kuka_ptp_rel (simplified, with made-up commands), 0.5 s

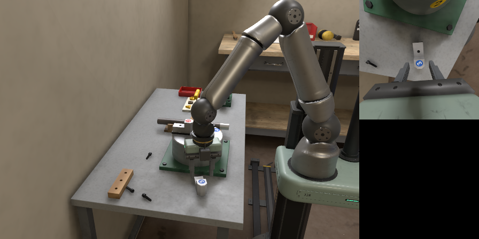R joints 95 20 32 124 -17 40 -71, 192 -373 77, -1 0 -100, -33 95 0, 52. Torso joints 418. Base. Camera 1021 -273 677, -88 -18 -44, -20 98 0

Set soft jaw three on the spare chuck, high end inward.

PTP_REL {A1 -0.85, A2 1.18, A3 -0.81, A4 0.45, A5 -1.13, A6 -1.47, A7 1.05}
